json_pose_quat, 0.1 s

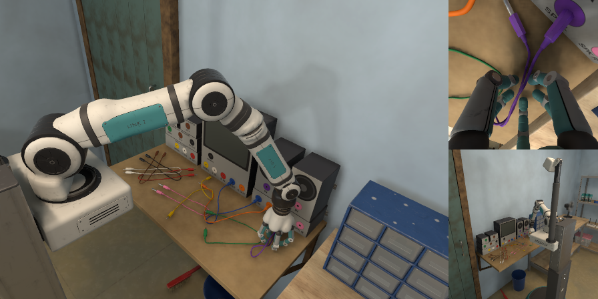R 568 -318 22, 0 0 -100, -31 -95 0, 36, tips 0 -26 147, 25 -8 147, 15 21 147, -15 21 147, -25 -8 147. Base. Camera -96 -623 853, 63 55 -55, 69 -72 7
{"arm": {"position": [0.568, -0.318, 0.022], "rotation": [0.000, -0.987, 0.158, 0.000], "gripper": 0.036, "thumb": [0.000, -0.026, 0.147], "index": [0.025, -0.008, 0.147], "middle": [0.015, 0.021, 0.147], "ring": [-0.015, 0.021, 0.147], "little": [-0.025, -0.008, 0.147]}, "base": [0.000, 0.000, 0.000]}

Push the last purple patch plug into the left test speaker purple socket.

{"arm": {"position": [0.567, -0.317, 0.017]}}
